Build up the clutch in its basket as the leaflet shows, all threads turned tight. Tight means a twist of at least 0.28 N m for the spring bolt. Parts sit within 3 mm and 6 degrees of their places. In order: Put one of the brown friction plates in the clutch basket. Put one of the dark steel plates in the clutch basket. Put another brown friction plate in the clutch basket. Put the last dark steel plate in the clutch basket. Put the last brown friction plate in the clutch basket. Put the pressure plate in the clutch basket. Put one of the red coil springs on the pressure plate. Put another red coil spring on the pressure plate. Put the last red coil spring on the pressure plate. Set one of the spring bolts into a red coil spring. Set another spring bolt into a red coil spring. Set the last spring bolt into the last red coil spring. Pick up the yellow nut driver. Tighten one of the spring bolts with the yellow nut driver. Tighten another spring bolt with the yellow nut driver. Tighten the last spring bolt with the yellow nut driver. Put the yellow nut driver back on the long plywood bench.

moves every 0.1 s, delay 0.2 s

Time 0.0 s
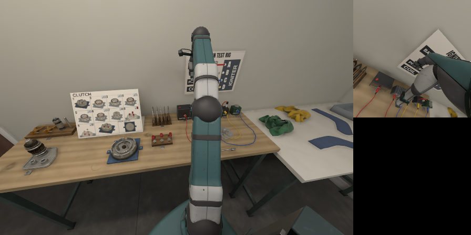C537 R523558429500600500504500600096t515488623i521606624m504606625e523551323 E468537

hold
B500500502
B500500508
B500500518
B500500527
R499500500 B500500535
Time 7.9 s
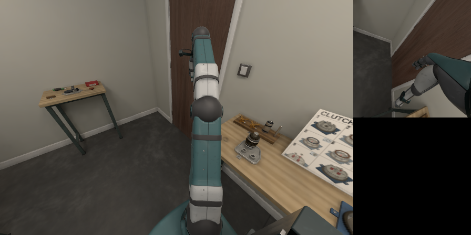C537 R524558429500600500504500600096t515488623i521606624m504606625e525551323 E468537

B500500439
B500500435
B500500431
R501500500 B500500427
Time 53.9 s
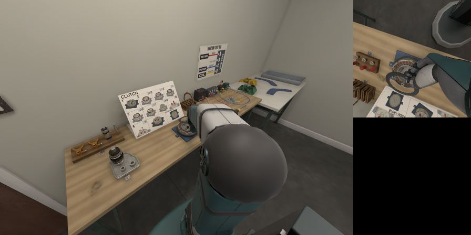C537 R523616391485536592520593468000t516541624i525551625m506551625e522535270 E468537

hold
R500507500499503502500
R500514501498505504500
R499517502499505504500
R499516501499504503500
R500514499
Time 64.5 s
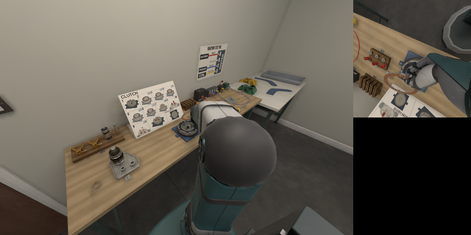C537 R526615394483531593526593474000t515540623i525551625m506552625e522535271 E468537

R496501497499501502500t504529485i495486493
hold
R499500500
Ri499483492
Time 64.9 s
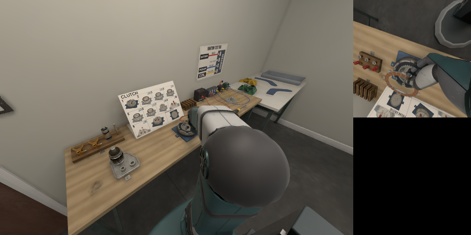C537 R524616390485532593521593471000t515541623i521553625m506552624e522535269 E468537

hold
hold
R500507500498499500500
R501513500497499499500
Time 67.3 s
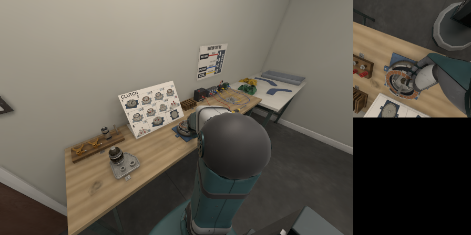C537 R524628390484537591523592467006t516536623i523558625m506555624e522535277 E468537

R501502494
R502503492500501500500
R502503491
R501502491
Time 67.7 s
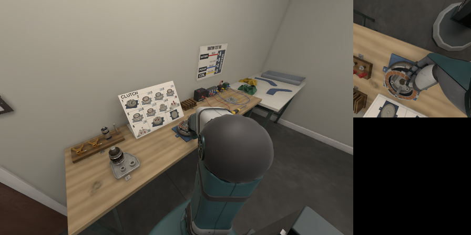C537 R525629388484537592522592467007t516536623i523558625m506556624e522535275 E468537

R501500491
R502495489500501500500i500501500m500502500
R503488488t500499500
R502475493t499498501i501501500m501503501
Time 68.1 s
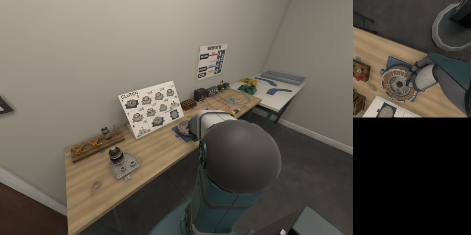C537 R525629384485537592522592467007t516536623i523559625m506557624e522535270 E468537

R500465500
R499461503
R500463503
R500472502
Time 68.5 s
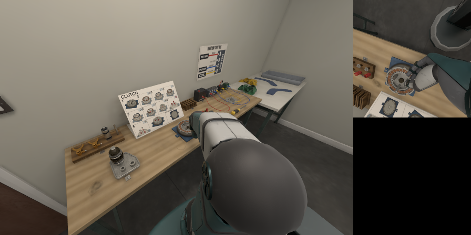C537 R525615382485537592522592467011t515534624i524560625m507559625e521536262 E468537

R500482501
R500491501
hold
hold
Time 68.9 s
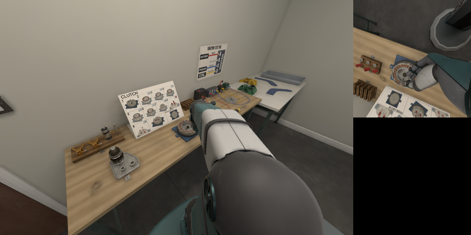C537 R526607383485537592522592466011t515534624i524560625m507560625e521536259 E468537

hold
R500499500
R500496500e500496500
R500492500e500492500
R500489500e500488500
R500485500e500484500
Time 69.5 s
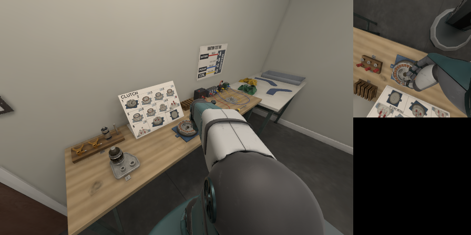C537 R526606383485537592522592467011t515534624i524560625m507560625e521536259 E468537

R500481500e500480500
R500477500e500479499
R500474500e500480498
R500475500e500480499
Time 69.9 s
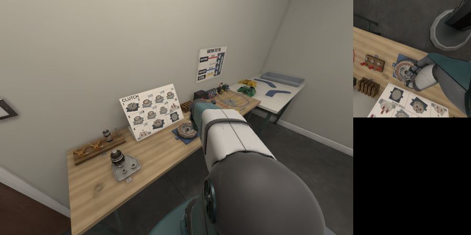C537 R526606383485537592522592467011t515534624i524560625m507560625e521535259 E468537

R500479500e500479500
R500480500e500479500
R500479500e500479500
R500478500e500479500
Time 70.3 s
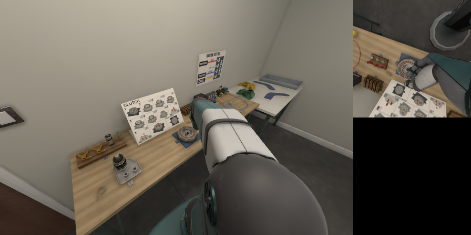C537 R526605383485537592522592467011t515534624i524560625m507560625e521535258 E468537

R500480500e500479500
R500480500e500479500
R500480500e500479500
R500479500e500479500
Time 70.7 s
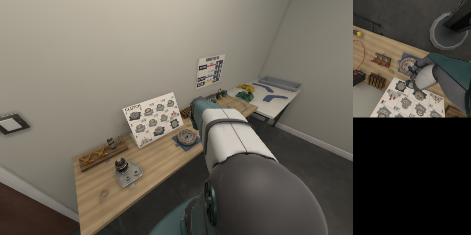C537 R526605383485537592522592467011t515534624i524560625m507560625e521535258 E468537

R500480500e500479500
R500479500e500479500
R500479500e500479500
R500480500e500479500
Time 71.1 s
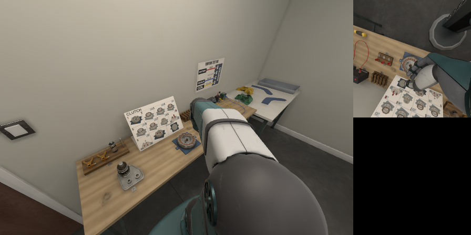C537 R526605383485537592522592467011t515534624i524560625m507560625e521535258 E468537

R500479500e500479500
R500480500e500479500
R500479500e500479500
R500479500e500479500
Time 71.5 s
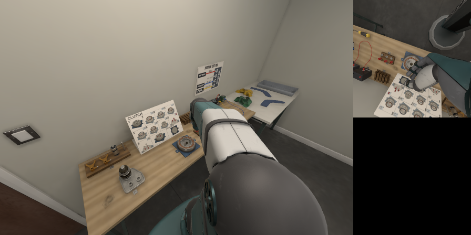C537 R526605383485537592522592467011t515534624i524560625m507560625e521535258 E468537

R500478500e500479500
R500479500e500479500
R500480500e500479500
R500479500e500479500
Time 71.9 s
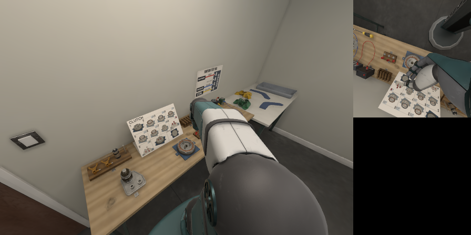C537 R526605383485537592522592467011t515534624i524560625m507560625e521535258 E468537

R500479500e500479500
R500480500e500479501
R500479500e500479500
R500479500e500479500
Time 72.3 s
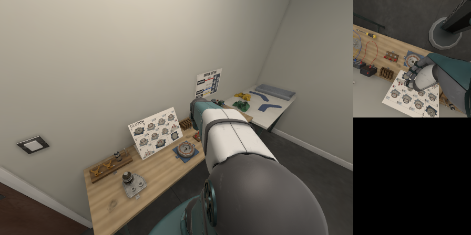C537 R526605383485537592522592467011t515534624i524560625m507560625e521535258 E468537

R500480500e500479501
R500483500e500479502
R500486500e500480502
R500490500e500487501
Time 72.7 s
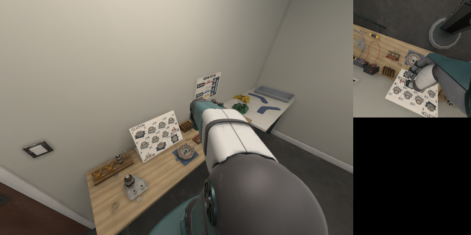C537 R525605383485537592522592467011t515534624i524560625m507560625e521535259 E468537

Re500494501
R500498500
hold
hold
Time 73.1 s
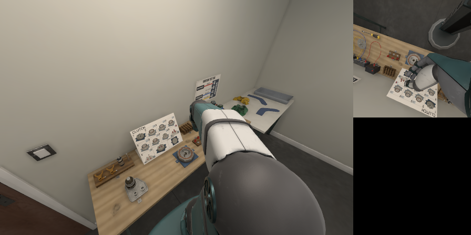C537 R525607383485537592522592467011t515534624i524560625m507560625e521536259 E468537

R499499501 B500500498
B500500494
B500500488
B500500481
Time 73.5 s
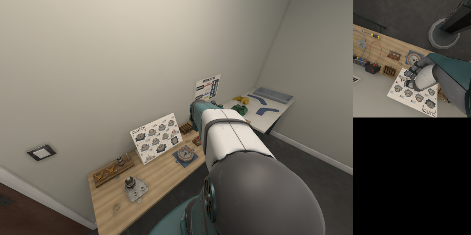C537 R525607383485537592522592467011t515534624i524560625m507560625e521536259 E468537

B500500474
R501500500 B500500467
B500500461
B500500455
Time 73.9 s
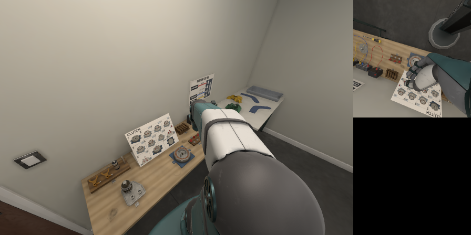C537 R525607383485537592522592467011t515534624i524560625m507560625e521536259 E468537

B500500450
B500500445
B500500440
R501499500 B500500435
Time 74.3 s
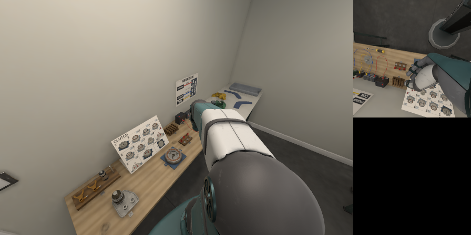C537 R525607383485537592522592467011t515534624i524560625m507560625e521536259 E468537

B500500431
B500500427
B500500424
B500500421
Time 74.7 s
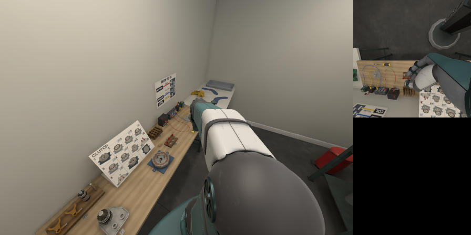C537 R526607383485537592522592467011t515534624i524560625m507560625e521536259 E468537

B500500419
B500500417
B500500415
B500500415
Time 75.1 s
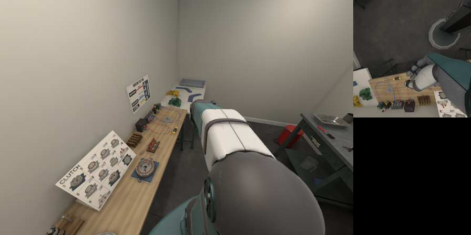C537 R526607383485537592522592467011t515534624i524560625m507560625e521536259 E468537

B500500415
B500500415
B500500415
B500500417
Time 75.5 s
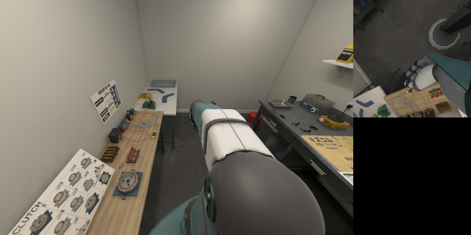C537 R526607383485537592522592467011t515534624i524560625m507560625e521536259 E468537

B500500420
B500500422
B500500425
B500500429
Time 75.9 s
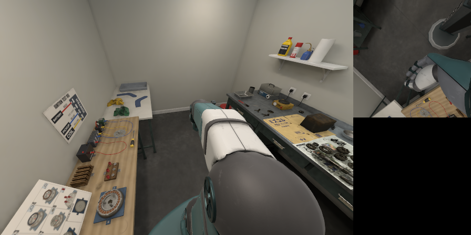C537 R526606383485537592522592467011t515534624i524560625m507560625e521536259 E468537

B500500433
B500500438
B500500442
R500500500 B500500448
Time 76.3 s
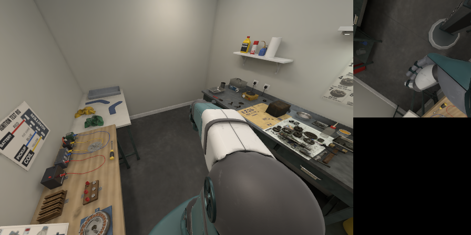C537 R526606383485537592522592467011t515534624i524560625m507560625e521536259 E468537

B500500453
B500500459
B500500465
R500500500 B500500471
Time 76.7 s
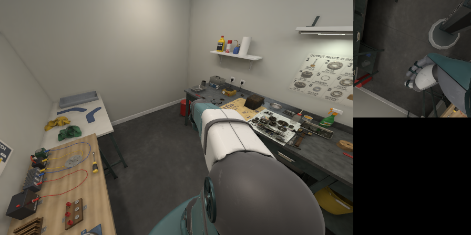C537 R526607383485537592522592467011t515534624i524560625m507560625e521536259 E468537

B500500477
B500500484
R499500500 B500500491
hold
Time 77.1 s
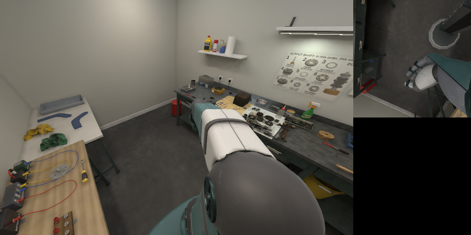C537 R525607383485537592522592467011t515534624i524560625m507560625e521536259 E468537

hold
hold
B501500500
B505500500
B511500500
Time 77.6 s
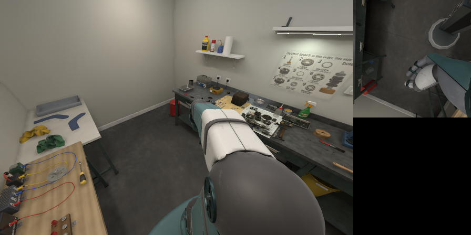C537 R525607383485537592522592467011t515534624i524560625m507560625e521536259 E468537

B518500500
B525500500
B531500500
B537500500
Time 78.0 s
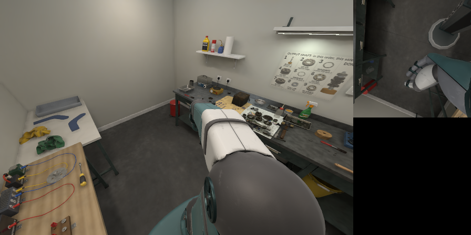C537 R525606383485537592522592467011t515534624i524560625m507560625e520536261 E468537

B543500500
B548500501
B553500501
B558500500
